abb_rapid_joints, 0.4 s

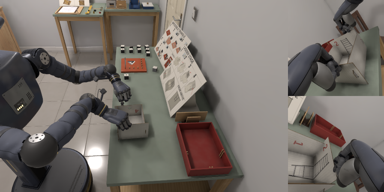R joints 94 10 -106 102 -147 88 -73, 576 39 929, 37 -3 -93, 93 -8 37, 0, tips 21 44 80, 17 48 124, 6 43 74, -10 40 66, -22 39 60. L joints 12 39 -1 115 77 -61 -27, 517 207 909, 29 -39 -87, -61 62 -49, 0, tips 21 -44 81, 18 -43 122, 6 -44 74, -10 -40 66, -22 -39 60. Torso joints 633. Base. Camera 720 -508 1627, -9 75 -66, 99 15 3
T_ROB_R: MoveAbsJ [94.3,9.8,-105.7,102.4,-146.9,87.5,-73.0], vmax, fine, tool0;
T_ROB_R: g_MoveTo 0.0;
T_ROB_R: Set_thumb [20.9,44.2,80.1];
T_ROB_R: Set_index [17.2,47.8,124.5];
T_ROB_R: Set_middle [6.0,43.3,74.2];
T_ROB_R: Set_ring [-9.7,40.2,66.5];
T_ROB_R: Set_little [-22.4,38.8,60.2];
T_ROB_L: MoveAbsJ [11.8,38.7,-1.0,114.7,77.2,-61.2,-26.6], vmax, fine, tool0;
T_ROB_L: g_MoveTo 0.0;
T_ROB_L: Set_thumb [21.5,-43.7,80.7];
T_ROB_L: Set_index [18.1,-42.5,122.3];
T_ROB_L: Set_middle [6.1,-43.6,74.3];
T_ROB_L: Set_ring [-9.7,-40.0,66.4];
T_ROB_L: Set_little [-22.4,-38.5,60.2];
Set_torso [633.2];
Set_base [0.0,0.0,0.0];

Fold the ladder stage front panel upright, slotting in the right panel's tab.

T_ROB_R: MoveAbsJ [95.2,9.6,-105.4,103.0,-146.2,88.3,-73.2], vmax, fine, tool0;
T_ROB_R: Set_thumb [21.2,38.4,84.0];
T_ROB_R: Set_index [17.4,48.4,124.7];
T_ROB_R: Set_middle [6.0,43.2,74.8];
T_ROB_R: Set_ring [-9.7,40.2,66.4];
T_ROB_R: Set_little [-22.8,39.0,61.0];
T_ROB_L: MoveAbsJ [12.4,40.4,0.6,115.2,79.2,-62.4,-25.8], vmax, fine, tool0;
T_ROB_L: Set_thumb [20.9,-44.0,81.1];
T_ROB_L: Set_index [16.0,-53.2,126.4];
T_ROB_L: Set_middle [6.0,-43.3,74.2];
T_ROB_L: Set_ring [-9.7,-40.0,66.3];
T_ROB_L: Set_little [-22.9,-38.7,61.0];
